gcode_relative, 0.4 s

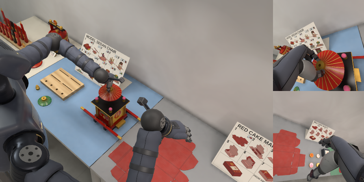R 541 -300 549, 0 0 -100, 100 0 0, 96, tips 15 -12 123, 21 106 124, 4 106 125, -13 107 122, -28 104 102. L 531 269 284, -1 1 -100, -60 -80 -1, 14, tips 15 -26 124, 16 -66 125, 7 -45 63, -10 -43 56, -22 -42 51. Camera 160 -680 1353, 34 59 -73, 89 -45 6

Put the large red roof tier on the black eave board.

T2 G91 G1 X0.1 Y0.1 Z-6.4 A0.0 B0.0 C0.0 S0.0
